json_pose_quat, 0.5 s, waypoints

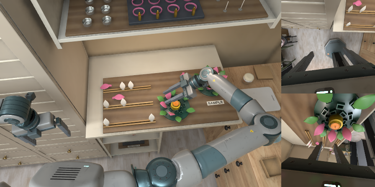R 492 -417 121, 11 74 -66, -99 15 0, 49. L 343 138 323, 0 0 -100, 0 -100 0, 128. Base. Camera -17 -174 1120, 50 -10 -86, -26 -97 -4
{"right": {"position": [0.492, -0.417, 0.121], "rotation": [0.311, -0.592, 0.693, 0.269], "gripper": 0.049}, "left": {"position": [0.343, 0.138, 0.323], "rotation": [0.001, -1.000, 0.000, 0.000], "gripper": 0.128}, "base": [0.000, 0.000, 0.000]}

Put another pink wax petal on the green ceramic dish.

{"right": {"position": [0.585, -0.265, 0.104], "rotation": [0.300, -0.592, 0.702, 0.259]}, "left": {"position": [0.344, 0.139, 0.322], "rotation": [0.000, -1.000, 0.000, 0.001]}}
